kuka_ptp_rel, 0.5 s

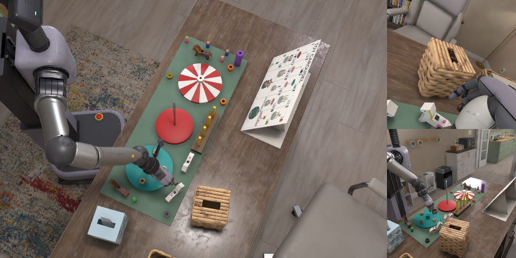R joints 160 60 -18 112 -135 -33 128, 458 -424 164, 23 17 -96, 56 -83 -1, 33, tips 12 8 104, 13 71 105, 5 37 63, -8 34 55. Torso joints 818. Base. Camera 455 -797 1671, 7 35 -93, 99 -10 4

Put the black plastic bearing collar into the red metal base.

PTP_REL {A1 -8.20, A2 28.16, A3 15.01, A4 -18.08, A5 -7.97, A6 -4.70, A7 -10.94}
GRIP(33.4)
